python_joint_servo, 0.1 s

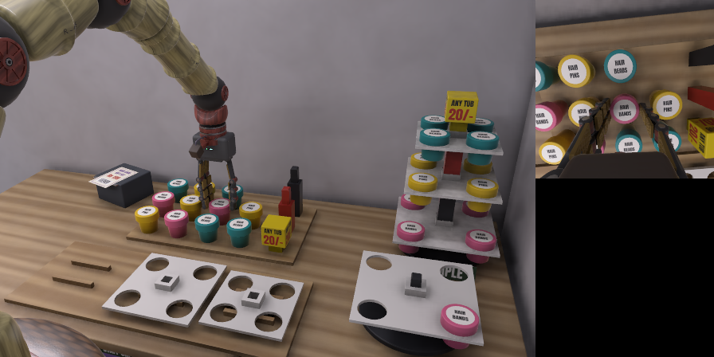R joints -8 39 26 66 0 49 3, 729 96 72, 0 -1 -100, 9 -100 1, 56. Torso joints 259. Base. Camera -122 -487 618, 80 42 -43, 45 -89 -4
arm.servo_j([-0.137, 0.673, 0.454, 1.158, -0.006, 0.851, 0.047])
arm.gripper.move(0.056)
torso.move(0.259)
base.move(0.000, 0.000, 0.000)

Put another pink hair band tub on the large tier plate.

arm.servo_j([-0.137, 0.668, 0.451, 1.158, -0.006, 0.858, 0.047])
arm.gripper.move(0.053)
